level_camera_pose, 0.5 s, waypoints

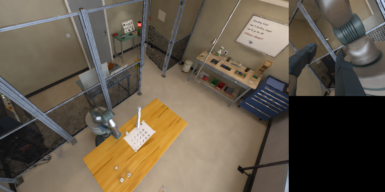R -434 1463 632, -88 -13 46, 21 75 62, 57. Base. Camera 1926, 6 79 61, 100 -8 0
R392866408412487546521575562057 B500500500

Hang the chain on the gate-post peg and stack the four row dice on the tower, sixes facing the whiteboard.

R408879430448478583512594533057
